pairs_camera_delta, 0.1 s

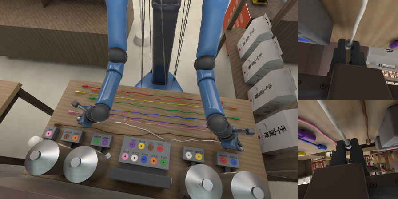R -363 102 750, -70 20 69, -23 85 -48, 12. L 420 225 665, 67 58 46, 38 -80 46, 12. Base. Camera 1541, -2 -48 -88

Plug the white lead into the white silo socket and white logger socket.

R: position x=+11 y=-10 z=-33 rotation rx=-4.1 ry=+6.2 rz=+0.7 grip=-12 | L: position x=+1 y=-14 z=-26 rotation rx=-1.8 ry=-8.2 rz=-0.6 grip=-12 | base forward=+0 left=+0 turn_left=+0.0
